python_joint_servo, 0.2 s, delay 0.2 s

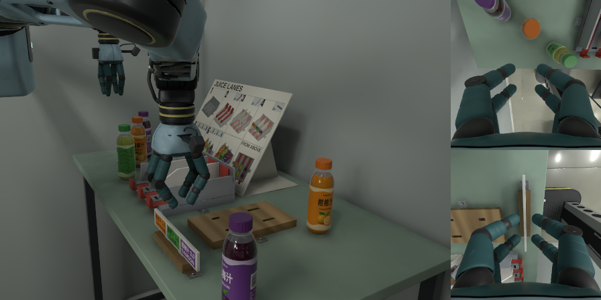R joints 89 73 -113 136 -108 74 66, 318 -237 130, -1 0 -100, -100 1 1, 16, tips 18 -16 130, 19 16 131, -19 17 131, -19 -17 131. L joints 77 90 -75 126 -89 91 -54, 362 352 248, 0 0 -100, 0 -100 0, 30, tips 19 23 131, 19 -23 131, -19 -23 131, -19 23 131. Torso joints 770. Base. Camera 63 -836 397, 49 83 -27, 86 -50 1
right.servo_j([1.555, 1.276, -1.979, 2.377, -1.883, 1.284, 1.155])
right.gripper.move(0.016)
right.move_thumb(0.018, -0.016, 0.130)
right.move_index(0.019, 0.016, 0.131)
right.move_middle(-0.019, 0.017, 0.131)
right.move_ring(-0.019, -0.017, 0.131)
left.servo_j([1.352, 1.572, -1.315, 2.206, -1.548, 1.595, -0.936])
left.gripper.move(0.030)
left.move_thumb(0.019, 0.023, 0.131)
left.move_index(0.019, -0.023, 0.131)
left.move_middle(-0.019, -0.023, 0.131)
left.move_ring(-0.019, 0.023, 0.131)
torso.move(0.770)
base.move(0.000, 0.000, 0.000)

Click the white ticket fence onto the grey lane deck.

right.servo_j([1.409, 1.083, -2.060, 2.246, -2.065, 1.141, 1.294])
right.gripper.move(0.013)
right.move_thumb(0.018, -0.014, 0.130)
right.move_index(0.019, 0.013, 0.131)
right.move_middle(-0.019, 0.014, 0.131)
right.move_ring(-0.019, -0.014, 0.131)
left.servo_j([1.351, 1.573, -1.317, 2.207, -1.549, 1.592, -0.935])
